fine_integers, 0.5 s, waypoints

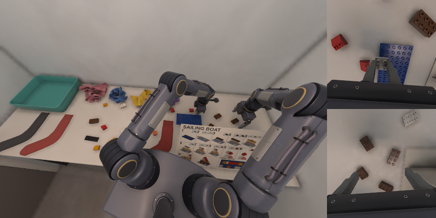R 543 -301 139, 0 0 -100, -94 -33 0, 110. L 558 -56 63, -1 1 -100, -97 -25 0, 25. Base. Head 20 57. Camera 40 23 808, 51 19 -84, 35 -94 0
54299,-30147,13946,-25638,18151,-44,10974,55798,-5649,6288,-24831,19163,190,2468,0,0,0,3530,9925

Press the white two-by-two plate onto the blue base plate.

54299,-30105,13955,-25558,18269,-82,10974,55570,-8576,3760,-24799,19326,-54,0,22,-66,4,3514,9923
